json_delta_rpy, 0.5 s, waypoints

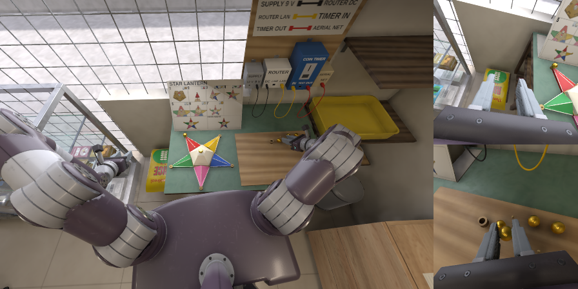R 452 -488 64, 70 26 -66, 36 -93 1, 25. L 418 343 201, 78 -7 -62, -9 -100 0, 40. Base. Camera 8 -12 886, 50 -8 -86, -16 -99 0

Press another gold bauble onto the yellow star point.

{"right": {"position": {"x": 57.1, "y": 176.8, "z": 13.9}, "rotation": {"roll": 0.5, "pitch": 0.0, "yaw": 8.3}, "grip": 0.19}, "left": {"position": {"x": 0.4, "y": 0.8, "z": -0.4}, "rotation": {"roll": -0.1, "pitch": 0.0, "yaw": 0.0}}}
